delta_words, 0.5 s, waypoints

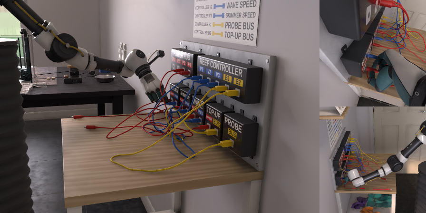R 31 325 1271, 46 88 11, 23 0 -97, 1, tips 17 35 106, 19 56 108, 7 45 63, -10 43 56, -22 42 51. Base. Camera 373, 0 26 97, 100 -1 0

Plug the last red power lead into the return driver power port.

R right 13 up 3 away 5 tipaway 0 close 1t505525484i506476481m500500500r500499500l500500500 B500500500
